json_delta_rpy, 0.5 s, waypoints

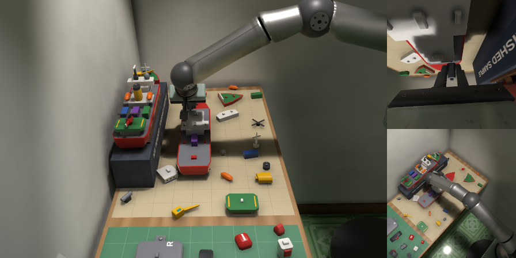R 737 -155 81, 1 -64 -77, 100 1 0, 20. Camera 660 850 649, 6 -83 -55, -100 -3 -6

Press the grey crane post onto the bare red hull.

{"arm": {"position": {"x": -0.6, "y": -1.8, "z": -10.0}, "rotation": {"roll": 0.0, "pitch": 0.7, "yaw": -0.5}, "grip": 0.10}}
